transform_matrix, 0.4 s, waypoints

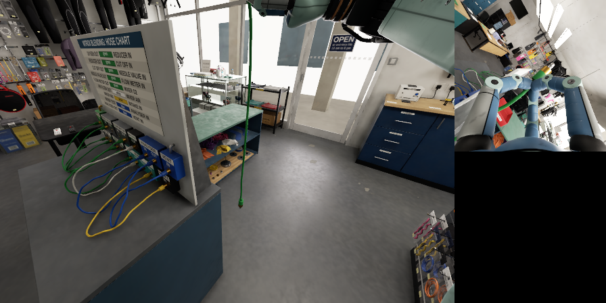R 447 35 661, 52 84 17, 68 -53 51, 1, tips 0 -5 134, 6 6 129, -7 11 134. Base. Head -17 32. Camera 68 183 562, 81 -25 -52, -30 -95 0
matrix: -0.515 0.679 0.523 0.447 0.156 -0.527 0.836 0.035 0.843 0.512 0.166 0.661; gripper: 0.001; thumb: 0.000 -0.005 0.134; index: 0.006 0.006 0.129; middle: -0.007 0.011 0.134
base: 0.000 0.000 0.000
head: -0.303 0.553

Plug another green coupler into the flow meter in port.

matrix: -0.515 0.678 0.524 0.447 0.156 -0.527 0.835 0.035 0.843 0.512 0.166 0.661; gripper: 0.014; thumb: 0.000 0.016 0.116; index: -0.010 -0.005 0.114; middle: 0.016 -0.009 0.108
base: -0.024 0.037 -0.059
head: -0.290 0.557
